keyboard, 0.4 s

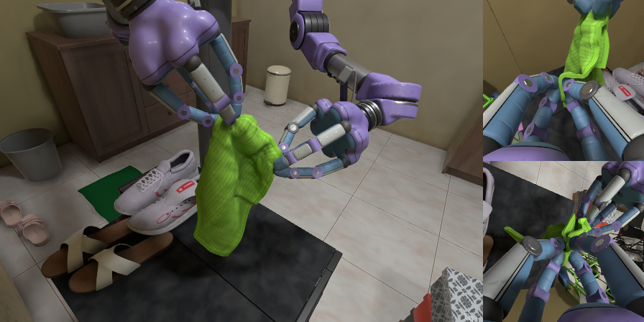R -22 192 384, 53 84 11, 41 -14 -90, 9, tips 0 -9 179, 16 6 180, 1 20 175, -8 2 178. L 83 273 367, -87 29 -41, -49 -64 59, 0, tips 0 6 180, 15 -5 179, 2 -13 181, -11 -2 182. Camera 572, 3 60 80, 100 -5 0

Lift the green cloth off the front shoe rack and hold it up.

R> d34 f16 x9 L> d44 r46 w7 i2 e1 l12
